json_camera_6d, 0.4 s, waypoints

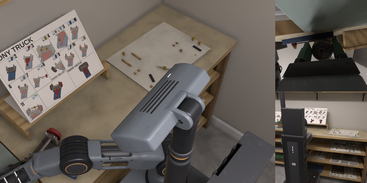R -419 300 1246, 36 -19 91, -90 -33 28, 60. Base. Camera 1186, 0 -65 -76
{"arm": {"position": [-0.419, 0.300, 1.246], "rotation": [-0.246, 0.925, 0.290, -0.901, -0.329, 0.284], "gripper": 0.060}, "base": [0.000, 0.000, 0.000]}

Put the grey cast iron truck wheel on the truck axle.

{"arm": {"position": [-0.417, 0.297, 1.249], "rotation": [-0.246, 0.924, 0.293, -0.900, -0.330, 0.285], "gripper": 0.050}, "base": [0.000, 0.000, 0.000]}
